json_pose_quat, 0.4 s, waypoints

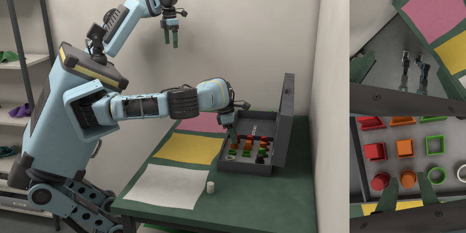R 602 -299 74, 23 -13 -97, -51 -86 0, 34. L 518 193 393, 1 0 -100, 0 -100 0, 110. Base. Camera -47 -1478 718, 30 88 -37, 94 -34 -5
{"right": {"position": [0.602, -0.299, 0.074], "rotation": [0.033, 0.956, -0.262, 0.127], "gripper": 0.034}, "left": {"position": [0.518, 0.193, 0.393], "rotation": [0.001, -1.000, 0.000, -0.003], "gripper": 0.110}, "base": [0.000, 0.000, 0.000]}

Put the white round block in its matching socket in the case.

{"right": {"position": [0.582, -0.319, 0.115], "rotation": [0.030, 0.957, -0.258, 0.126], "gripper": 0.037}, "left": {"position": [0.517, 0.193, 0.392], "rotation": [0.000, -1.000, 0.000, -0.001]}}
